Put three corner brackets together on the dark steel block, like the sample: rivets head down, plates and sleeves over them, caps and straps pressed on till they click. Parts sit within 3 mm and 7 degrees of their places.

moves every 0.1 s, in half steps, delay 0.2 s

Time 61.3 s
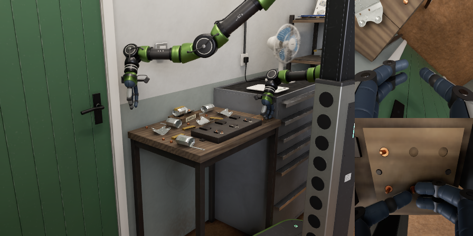C516 R620640710500600501562500578001t500490629i512509631m488508630e696562670 L446597633500600500490500400017t500517646i512483647m488483647e531531629

Rt500501499i500499498m500500499
Ri500498498m500501499
Rt500502498i500497498m500500499
Rt500502500i500497499m500499500
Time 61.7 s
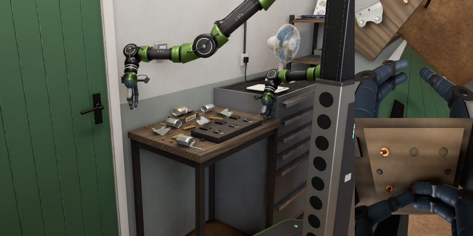C516 R620640710500600500562500578000t500492629i512508631m488505630e696562670 L446597633500600500490500400017t500517646i512483647m488483647e531531629

hold
R503500499
R503498499
R503496499
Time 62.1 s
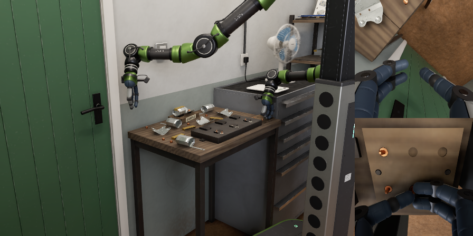C516 R621640710500600500562500578000t500492629i512508631m488505630e696562670 L446597633500600500490500400017t500517646i512483647m488483647e531531629

hold
R503494499
R503492499
hold
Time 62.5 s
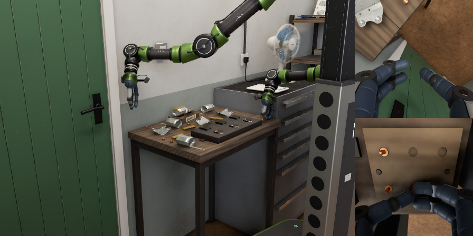C516 R621640710500600500562500578000t500492629i512508631m488505630e696562670 L446597633500600500490500400017t500517646i512483647m488483647e531531629

hold
hold
hold
R503492499
R503484499
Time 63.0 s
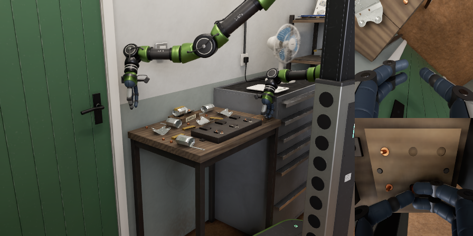C516 R621639710500600500562500578000t500492629i512508631m488505630e696562670 L446597633500600500490500400017t500517646i512483647m488483647e531531629

R503466499
R499454494503500499500
R481452477
R458458453506500499500
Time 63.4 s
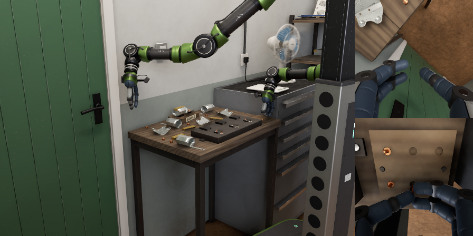C516 R621635710500600501562499578000t500492629i512508631m488505630e697562669 L446597633500600500490500400017t500517646i512483647m488483647e531531629

R435472429508500498500
R422484414508500498500
R416494408508500498500
R418498409508500498500
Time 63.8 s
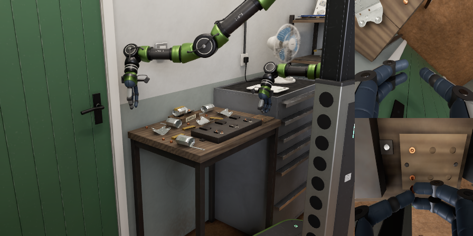C516 R611629700502600505562495578000t500492629i512508631m488505630e697562671 L446597633500600500490500400017t500517646i512483647m488483647e531531629

R427502417507500500500
R438506429504500500500
R456518449504500500500
R474528470
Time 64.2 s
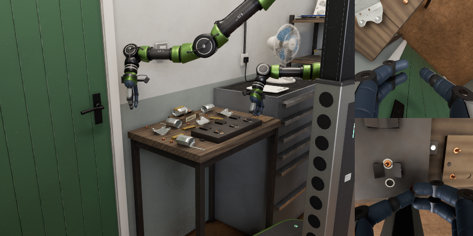C516 R598629686503599510562490578000t500492629i512508631m488505630e691562675 L446597633500600500490500400017t500517646i512483647m488483647e531531629

R490524486
hold
hold
hold
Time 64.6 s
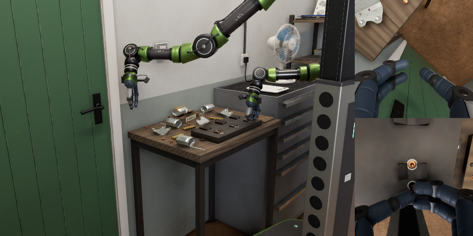C516 R594633682504599511562489578000t500492629i512508631m488505630e688562675 L446597633500600500490500400017t500517646i512483647m488483647e531531629

R501502498499502502500
R501504498
R501508498
R503510499
hold
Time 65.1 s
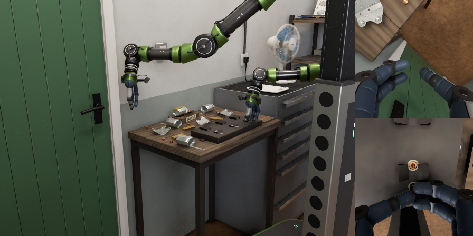C516 R594634682503599511563490577000t500492629i512508631m488505630e688562675 L446597633500600500490500400017t500517646i512483647m488483647e531531629

hold
hold
Rt500501499i500497499
Rt500501500i500499500
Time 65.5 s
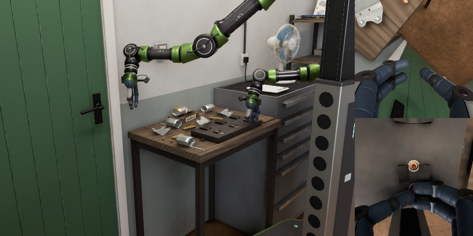C516 R594635682503599511563490577000t500492629i512508631m488505630e688562675 L446597633500600500490500400017t500517646i512483647m488483647e531531629

Rt500499500i500501500m500501500
Rt500498500i500502500m500503500
Rt500496500i500504500m500504500
Rt500495500i500505500m500505500
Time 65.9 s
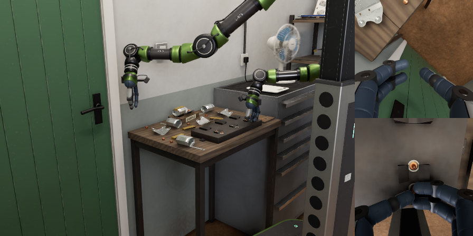C516 R594635682503599511563490577000t500492629i512509631m488505630e688562675 L446597633500600500490500400017t500517646i512483647m488483647e531531629

Rt500492501i500505500m500507501
Rt500492501m500506501
Rt500492501
hold
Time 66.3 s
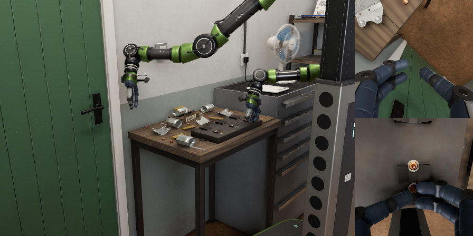C516 R594635682503599511563490577008t500487628i512513631m488511630e688562675 L446597633500600500490500400017t500517646i512483647m488483647e531531629

Rt500495502m500501500
R501498498t500497502m500501500
R501496498t500498501i500499499
R503490499t500501500i500498499m500499499
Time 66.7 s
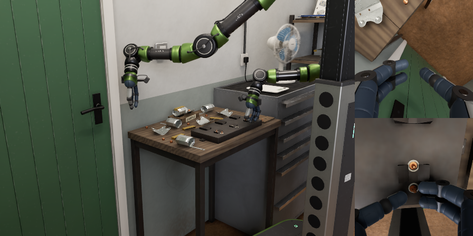C516 R594635682503599511563490577015t500482629i512515631m488514631e688562675 L446597633500600500490500400017t500517646i512483647m488483647e531531629

R503486499t500502499
R503482499i500499499
R503480499
Rt500501501i500502500m500501501
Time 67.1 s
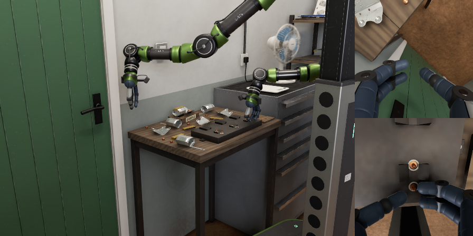C516 R594633682503599511563490577013t500483628i512513630m488514630e688562675 L446597633500600500490500400017t500517646i512483647m488483647e531531629

Ri500502501
hold
hold
hold
R504498500494510501500
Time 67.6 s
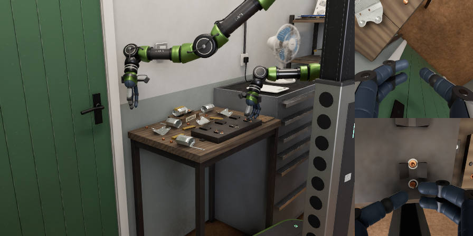C516 R594631682503599511563490577013t500484629i512515631m488514631e688562675 L446597633500600500490500400017t500517646i512483647m488483647e531531629

R508498503491520504500
R510500504488526504500
R512502503488528504500
R511502502490528505500
R510502504490528505500
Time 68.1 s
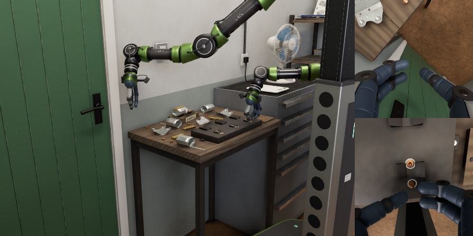C516 R595631682502600505571495570013t500484629i512515631m488514631e691562675 L446597633500600500490500400017t500517646i512483647m488483647e531531629

R508508503492520505500
R506516501
R503518499
R503514499
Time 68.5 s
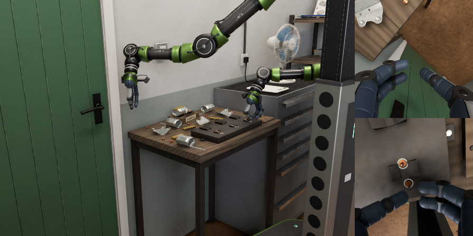C516 R596632682500600500581500559013t500484629i512515631m488514631e693562674 L446597633500600500490500400017t500517646i512483647m488483647e531531629

R502506501500500500500
R502502504
R503500507
R503500507
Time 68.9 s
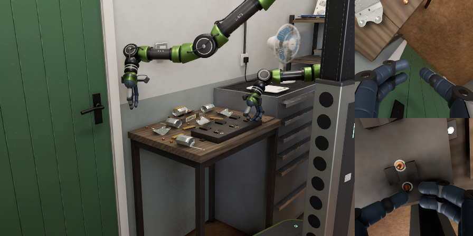C516 R596635683500600499581500559013t500484629i512515631m488514631e693562674 L446597633500600500490500400017t500517646i512483647m488483647e531531629

hold
R503498502
R503492499t500501500
R504486498
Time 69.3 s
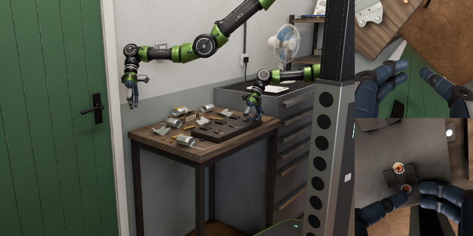C516 R596635683500600499581500559014t500483630i512515631m488514631e693562674 L446597633500600500490500400017t500517646i512483647m488483647e531531629

R502480497
R500480496
R491484495
R485490493
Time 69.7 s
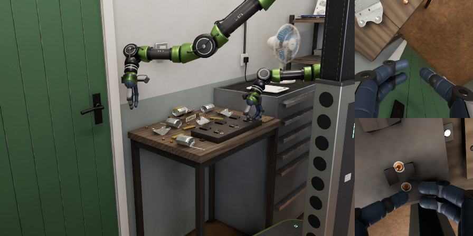C516 R596632683500600499581500559013t500484630i512515631m488514631e693562674 L446597633500600500490500400017t500517646i512483647m488483647e531531629

R486494496
hold
hold
hold
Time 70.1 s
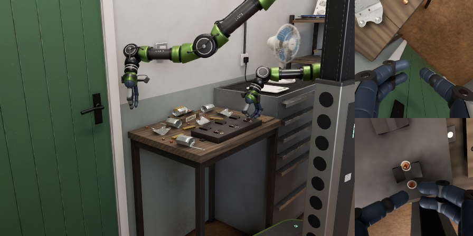C516 R593631682500600499581500559013t500484630i512515631m488514631e691562675 L446597633500600500490500400017t500517646i512483647m488483647e531531629

R520486517
R541476537
R569478564
R588488583
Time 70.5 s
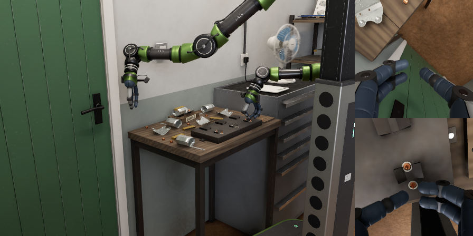C516 R595630684500600499581500559013t500484630i512515631m488514631e693562674 L446597633500600500490500400017t500517646i512483647m488483647e531531629

R593500588
R584512580503500499500
R560530556
R535544531
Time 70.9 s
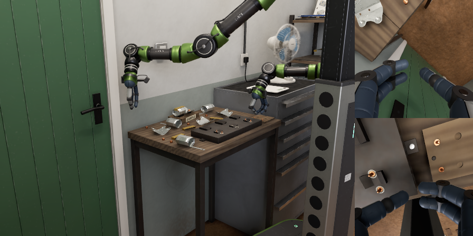C516 R608628698500600499581501559013t500484630i512515631m488514631e700561669 L446597633500600500490500400017t500517646i512483647m488483647e531531629

R515536514
R506520506
hold
hold
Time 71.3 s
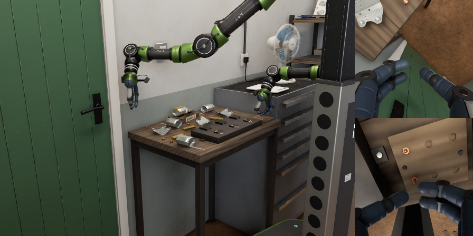C516 R614634703500600500581500559013t500484630i512515631m488514631e700561668 L446597633500600500490500400017t500517646i512483647m488483647e531531629

hold
R504510498
R504522498499498502500
R503528499
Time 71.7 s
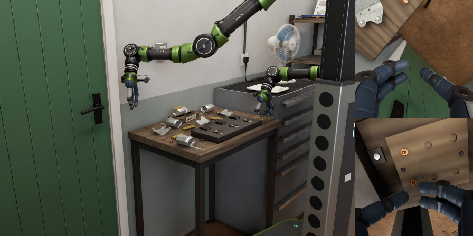C516 R614635703500600500581500559013t500484630i512515631m488514631e700561668 L446597633500600500490500400017t500517646i512483647m488483647e531531629

R502526501
R503518499
R503512499
R503506499
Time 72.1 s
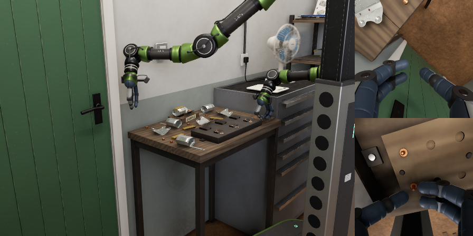C516 R614640703500600500580500560013t500484630i512515631m488514631e699562669 L446597633500600500490500400017t500517646i512483647m488483647e531531629

hold
R503502499
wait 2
R503502499501502498500t500504500i500495500m500495500
R504504500
Rt500504501i500495500m500495500
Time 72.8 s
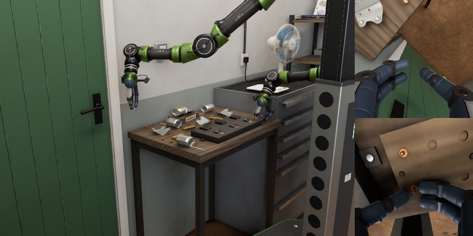C516 R614640703499600500580501559012t500485629i512515631m488514631e699562669 L446597633500600500490500400017t500517646i512483647m488483647e531531629

Rt500504501i500495500m500495500
Rt500504501i500495500m500495500
Rt500504501i500495500m500495500
Rt500500501i500499499m500499499
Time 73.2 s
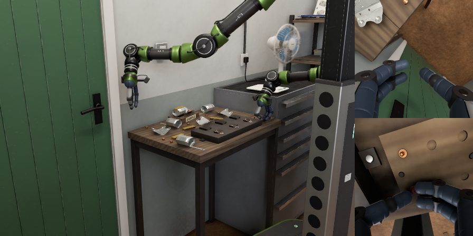C516 R614640703500600500581500559001t500490629i512509631m488508631e699562669 L446597633500600500490500400017t500517646i512483647m488483647e531531629

Rt500500499i500498498m500499499
Rm500500499
Rt500502499i500497498m500499499
R503502499t500502500i500497499
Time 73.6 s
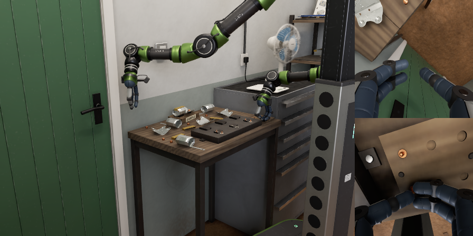C516 R614640704500600500581500559000t500492628i512507631m488505630e699562669 L446597633500600500490500400017t500517646i512483647m488483647e531531629

hold
R503500499m500499500
hold
R503498499
R503496499
R503494499
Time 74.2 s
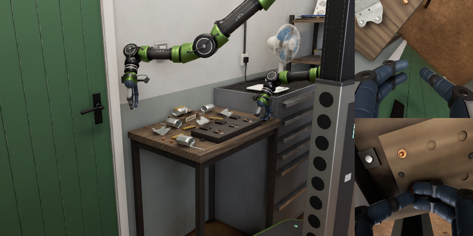C516 R614640704500600500581500559000t500492629i512507631m488504630e699562669 L446597633500600500490500400017t500517646i512483647m488483647e531531629

R503492499
hold
hold
R503498499
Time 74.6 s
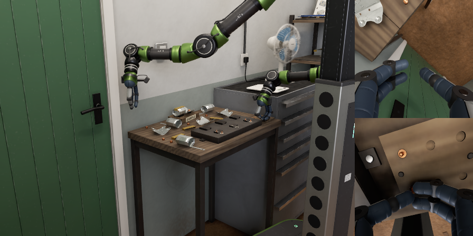C516 R614640704500600500581500559000t500492629i512507631m488504630e699562669 L446597633500600500490500400017t500517646i512483647m488483647e531531629

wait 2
R503492499
R503482499
R501464498500498500500
R495448492501496498500
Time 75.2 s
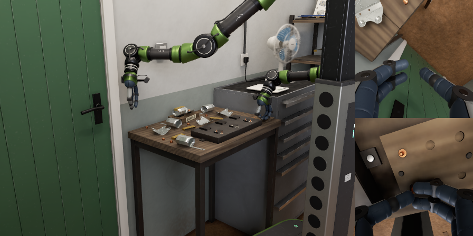C516 R614639704500600500581500559000t500492629i512507631m488504630e699562669 L446597633500600500490500400017t500517646i512483647m488483647e531531629

R469448474499490497500
R439460450500484496500
R409474427499480494500
R390486411500476493500
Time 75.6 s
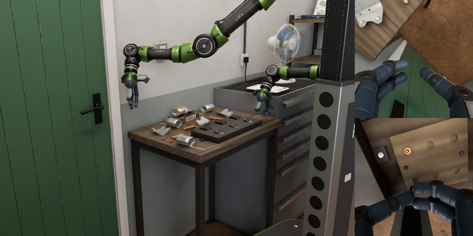C516 R611631701501600500579499562000t500492629i512507631m488504630e698562670 L446597633500600500490500400017t500517646i512483647m488483647e531531629

R383492404498476492500
R380496402498474492500
R383498404500476493500
R388498407500476493500
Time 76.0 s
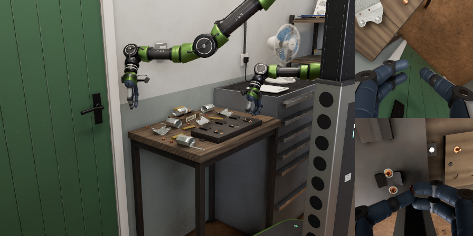C516 R593629686506600501569495572000t500492629i512507631m488504630e682562677 L446597633500600500490500400017t500517646i512483647m488483647e531531629

R399500416499478494500
R413502427500482496500
R438516448499486497500
R462526467
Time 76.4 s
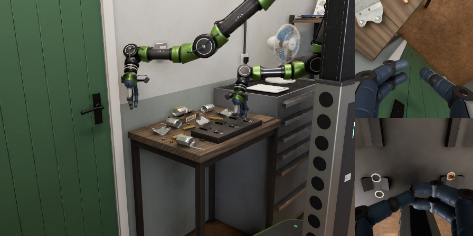C516 R574629671511599502558492581000t500492629i512507631m488504630e661558677 L445597633500600500490500400017t500517646i512483647m488483647e531531629

R483524485
R495512492499498502500
hold
hold
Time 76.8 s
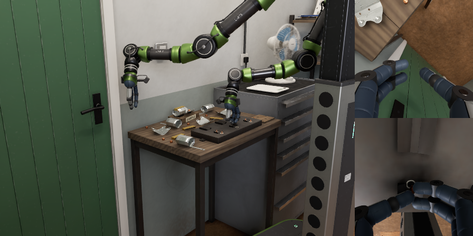C516 R567633665512599503554491584000t500492629i512507631m488504630e654555676 L445597633500600500490500400017t500517646i512483647m488483647e531531629

R503498499500500500500
hold
R502500501
R504502500
R504504500500498500500
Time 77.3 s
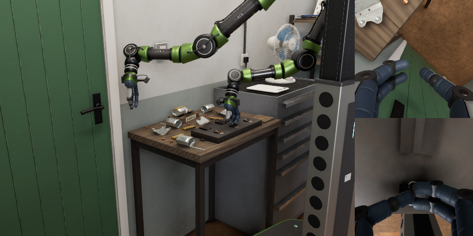C516 R567633665512599503554491584000t500492629i512507631m488504630e654555676 L446597633500600500490500400017t500517646i512483647m488483647e531531629

R504508500
hold
R501504498500500500500
hold
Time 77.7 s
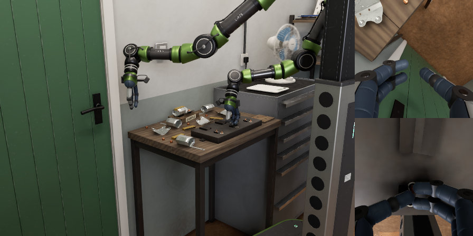C516 R567634665512599503553491584000t500492629i512507631m488504630e653555676 L446597633500600500490500400017t500517646i512483647m488483647e531531629

hold
hold
hold
Rt500501500i500498499
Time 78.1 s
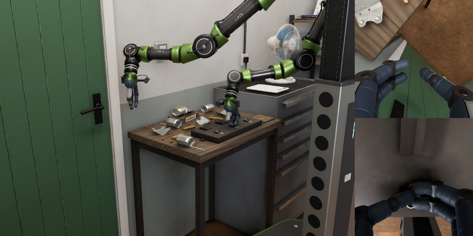C516 R567635665512599503553491584000t500492629i512507631m488504630e653555676 L446597633500600500490500400017t500517646i512483647m488483647e531531629

Rt500499500i500499500
Rt500498500i500502500m500502500
Rt500497500i500503500m500503500
Rt500496500i500505500m500505500
R503498499t500493500i500506499m500508500
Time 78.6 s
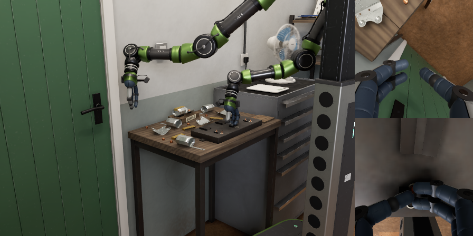C516 R567635665512599503553491584000t500491629i512508631m488505630e653555676 L446597633500600500490500400017t500517646i512483647m488483647e531531629

Rt500492501m500507501
Rt500491502m500506501
Rt500492502
hold
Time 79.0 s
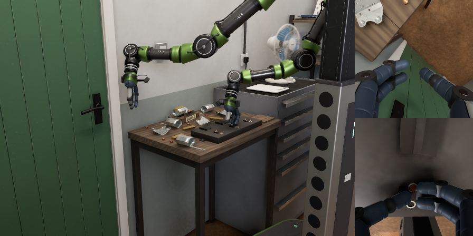C516 R567634665512599503553491584009t500487628i512514630m488512630e653555676 L446597633500600500490500400017t500517646i512483647m488483647e531531629

R501500498t500493503
R501498498
R501494498t500497502
R501488498t500500501i500498499m500499499
R504484498
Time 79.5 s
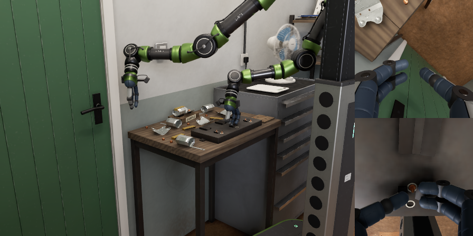C516 R567634665512599503553491584014t500484628i512515630m488514630e653555676 L446597633500600500490500400017t500517646i512483647m488483647e531531629

R503480499
R504482500m500499500
Rt500500501i500501501m500501501
hold
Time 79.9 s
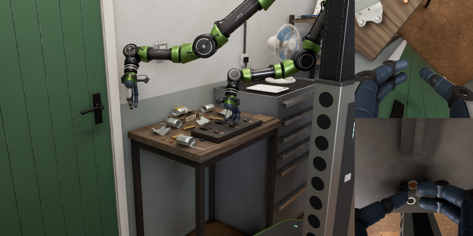C516 R567631665512599503553491584012t500484628i512513630m488514630e654555676 L445597633500600500490500400017t500517646i512483647m488483647e531531629

R503498499
hold
Ri500501500
R506498501
R517488515499502502500
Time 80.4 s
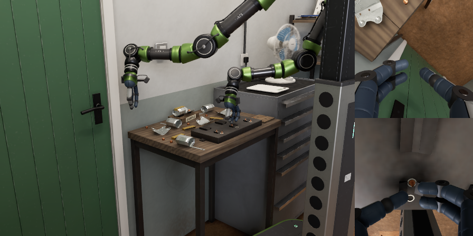C516 R567631665512599503553491584013t500484629i512514630m488514630e654555676 L446597633500600500490500400017t500517646i512483647m488483647e531531629

R533478534
R554478561500504504500
R572486582499506506500
R585494598500506507500
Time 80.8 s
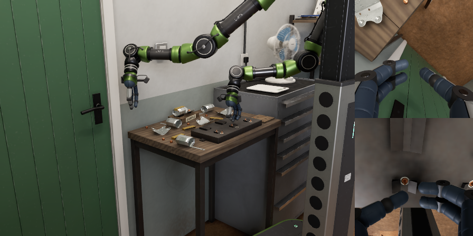C516 R571628670511599502554492584014t500484629i512515630m488514630e660557677 L445597633500600500490500400017t500517646i512483647m488483647e531531629

R592496606499506509500
R597498609500506507500
R595500608500508507500
R593502605500508507500
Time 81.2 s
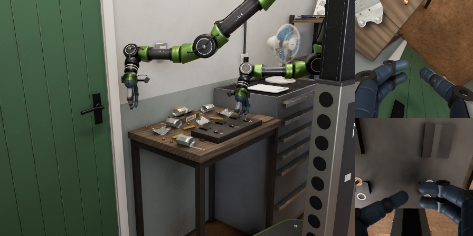C516 R585627688506600501558496582014t500484629i512515630m488514630e675561679 L446597633500600500490500400017t500517646i512483647m488483647e531531629

R588504601500506507500
R579508589499506506500
R566516576500504504500
R545530549501504503500
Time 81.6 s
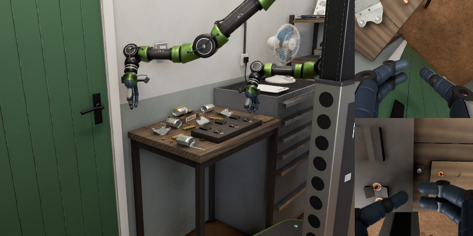C516 R600628706502600500561499579014t500484629i512515630m488514630e685562678 L446597633500600500490500400017t500517646i512483647m488483647e531531629

R525540525
R509534508
hold
hold
